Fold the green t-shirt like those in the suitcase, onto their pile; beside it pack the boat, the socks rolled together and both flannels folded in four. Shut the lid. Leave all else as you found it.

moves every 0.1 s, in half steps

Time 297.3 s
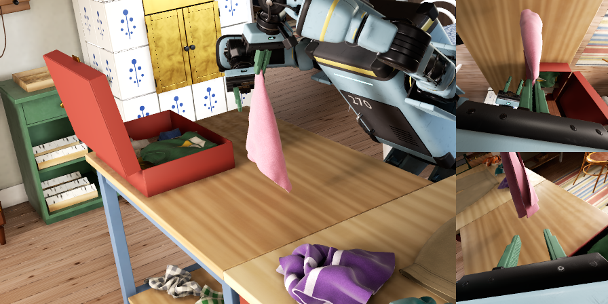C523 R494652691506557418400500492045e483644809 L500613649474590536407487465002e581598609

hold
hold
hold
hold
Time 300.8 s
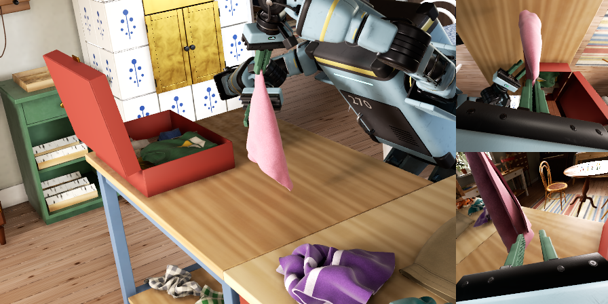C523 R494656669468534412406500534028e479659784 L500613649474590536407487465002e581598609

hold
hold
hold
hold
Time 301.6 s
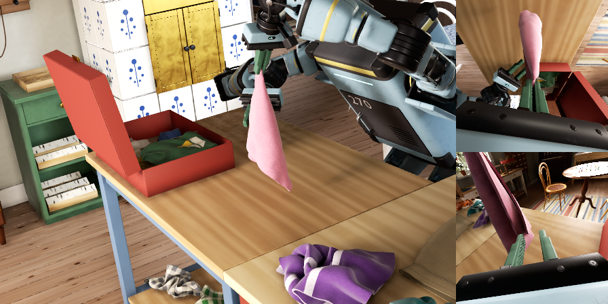C523 R494656669468534412406500534028e479660784 L500613649474590536407487465002e581598609

R494506486
R494506484
R494506484e500498490
R494506484
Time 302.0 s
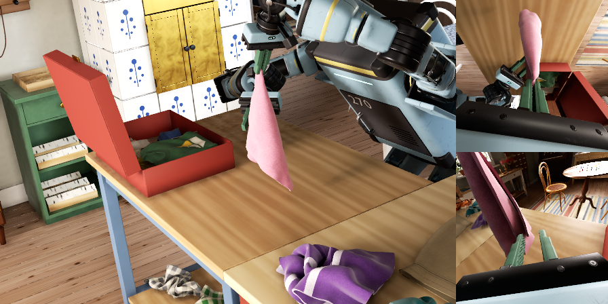C523 R492657665467534412406500534028e479660781 L500613649474590536407487465002e581598609

R494506486
R494508486
R494506486
R496506486
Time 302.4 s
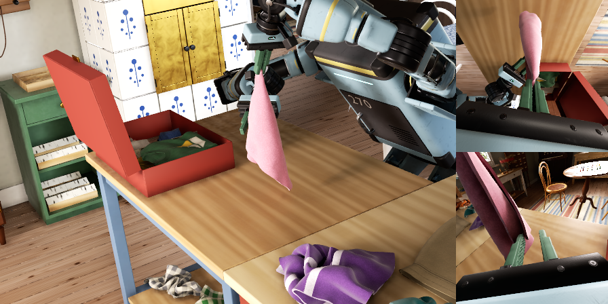C523 R491659662468534412406500534028e479661779 L500613649474590536407487465002e581598609

R494504484
R494504486
R496504492
hold
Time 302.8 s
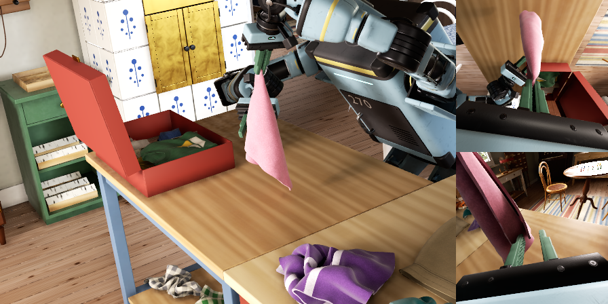C523 R490660660468534412406500534028e480662777 L500613649474590536407487465002e581598609

R500500500
hold
hold
hold
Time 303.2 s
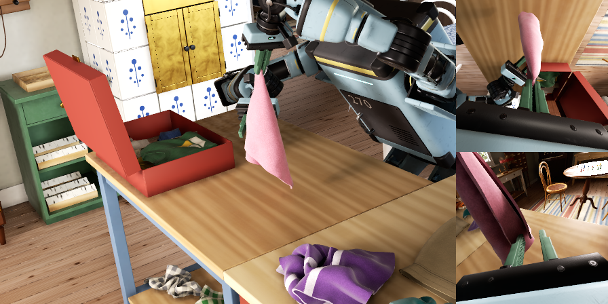C523 R490660660468534412406500534028e480662777 L500613649474590536407487465002e581598609

R500500500500500500496
R498500500500500500493
R496500500
R496500500500500500497
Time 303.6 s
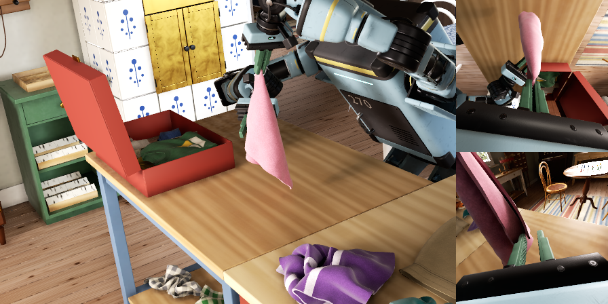C523 R489660660468534412406500534018e480662777 L500613649474590536407487465002e581598609

R496500500
R496500500500500500497
hold
R498500500
hold
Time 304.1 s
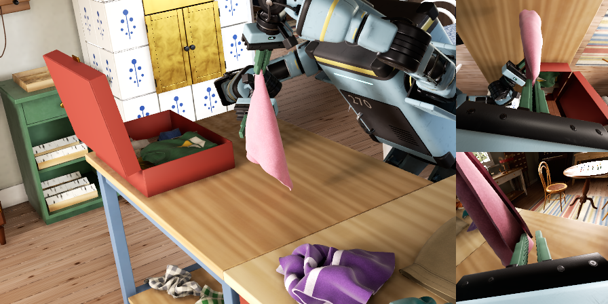C523 R489660660468534412406500534015e480662777 L500613649474590536407487465002e581598609

hold
hold
hold
hold
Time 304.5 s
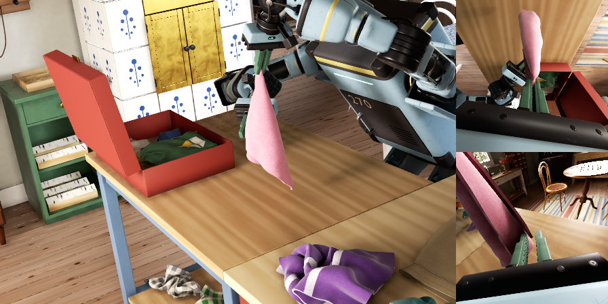C523 R489660660468534412406500534015e480662777 L500613649474590536407487465002e581598609

hold
hold
hold
hold
hold
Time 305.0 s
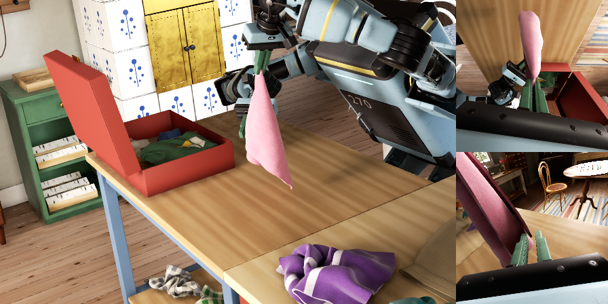C523 R489660660468534412406500534015e480662777 L500613649474590536407487465002e581598609

R498500498500488500503
R496502498502476500505
R494502498502470498500
R498500498502470498503
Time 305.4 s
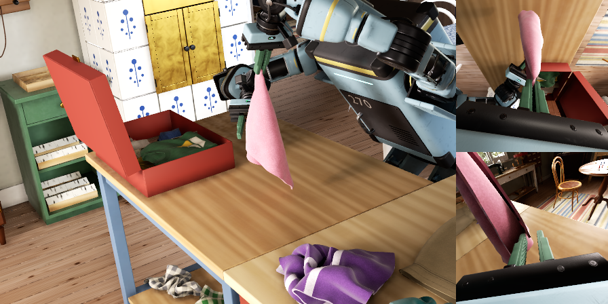C523 R488660659481535408402500521020e479659782 L500613649474590536407487465002e581598609

R498500496502470500500e492458522
R498500496502470500500
R498500496502470500500
R500500498502470500500
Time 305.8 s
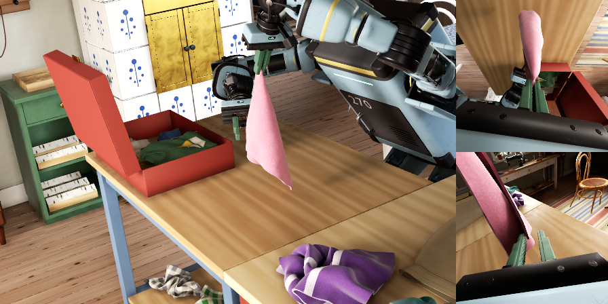C523 R488660658504536407400499496023e477650786 L500613649474590536407487465002e581598609

R500500496502470498500
R502500496502470498500
R504500496502470500500
R504500496502472500500e502524480
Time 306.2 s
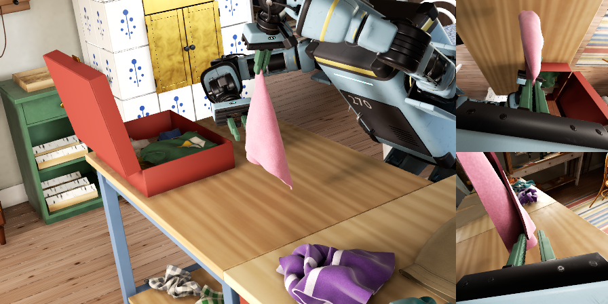C523 R488660657523538410403500475023e477648784 L500613649474590536407487465002e581598609

R504500498500482500500
hold
hold
hold
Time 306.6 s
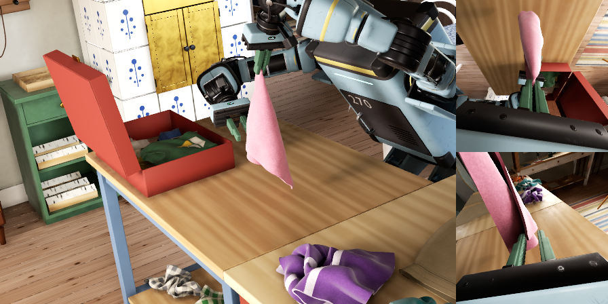C523 R488660657528537412405500470023e477650782 L500613649474590536407487465002e581598609

R502500500500500500495
R504502498500500500490
R506502498
R506502498500500500487
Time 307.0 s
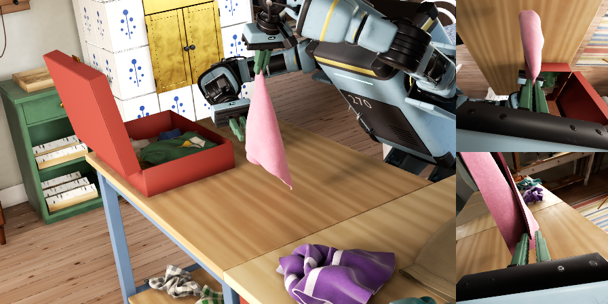C523 R489660657528537412405500470007e477650782 L500613649474590536407487465002e581598609

R506500500
R508500500
hold
hold
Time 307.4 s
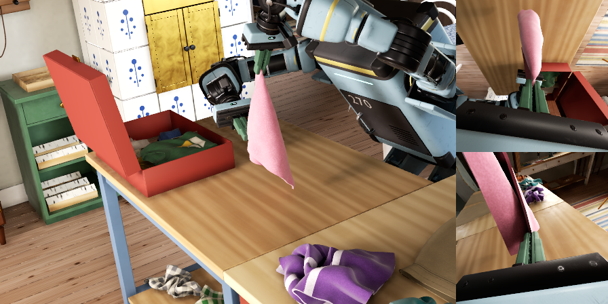C523 R490660657528537412405500470002e477650782 L500613649474590536407487465002e581598609

hold
hold
hold
hold
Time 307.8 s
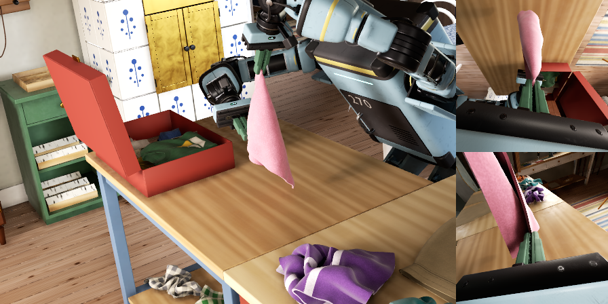C523 R490660657528537412405500470002e477650782 L500613649474590536407487465002e581598609

hold
hold
hold
hold
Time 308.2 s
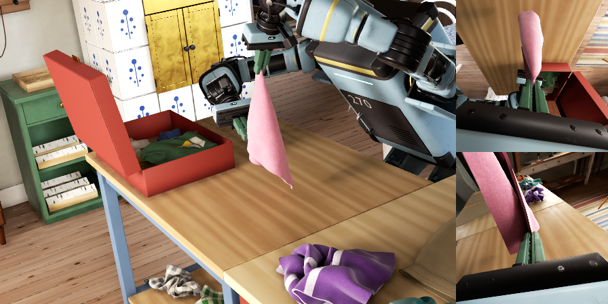C523 R490660657528537412405500470002e477650782 L500613649474590536407487465002e581598609

hold
hold
hold
hold
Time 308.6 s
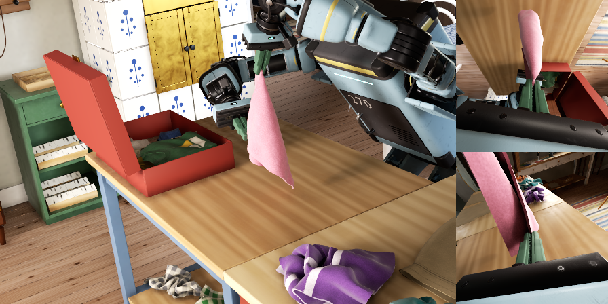C523 R490660657528537412405500470002e477650782 L500613649474590536407487465002e581598609

hold
hold
R500498504502500502500 L502500500496514504500
R498494508504498502500 L504500498490528510500
R498492510504498504500 L504500498488532512500
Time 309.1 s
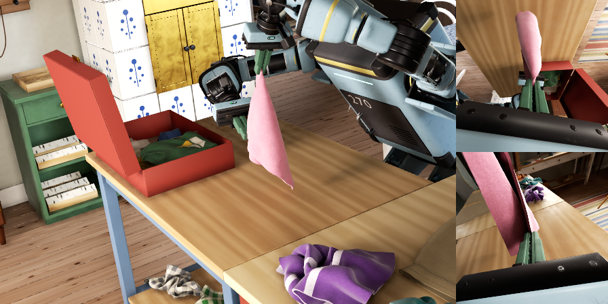C523 R490660657528538412405500469002e477649782 L501613649474590536405484472002e581598609

R498492510504500504500 L504500498488532512500
R500492512506500504500 L504500498488534512500
R500490512506498504500 L506500496488536514500
R500488512506498504500 L506502496488534512500
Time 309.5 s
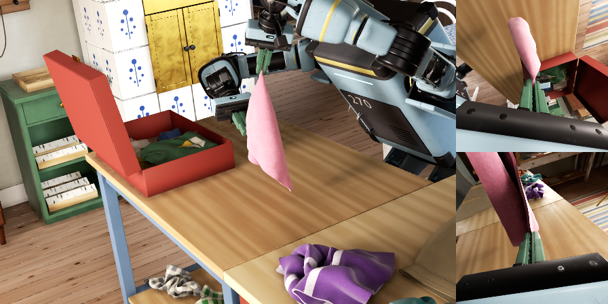C523 R490658660528543414405498469002e477646784 L502613648474591534404473498002e581600608

R498488512506498504500 L506500496488534512500
R498486512506498504500e498476506 L506500498488534512500
R498486512506500504500 L508500498488534512500
R500486514508500506500 L508502496488534512500
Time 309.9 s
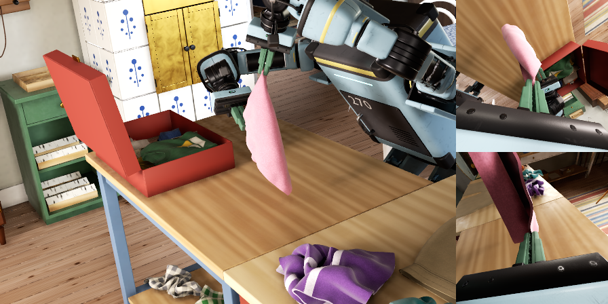C523 R489655663527548416406497467002e477642785 L503613648474591532411465528002e581602607

R500486514508498506500 L508502496488534510500
R500486512508498506500 L508502496488534510500e504500496
R500484512508498506500 L506502496488534510500
R502484514508498506500 L508502496488534512500
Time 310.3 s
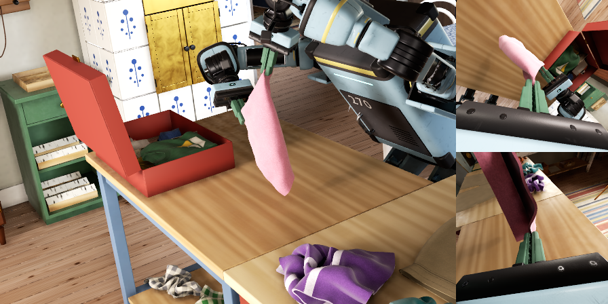C523 R489652666526554420406495466002e477637785 L505614647474592530424462553002e582602606

R500486514510498504500 L508504496488534510500
R500484512510498504500 L508504496488536510500
R502482512508498506500 L508504496488536510500
R502484512508498508500 L508504494488534510500
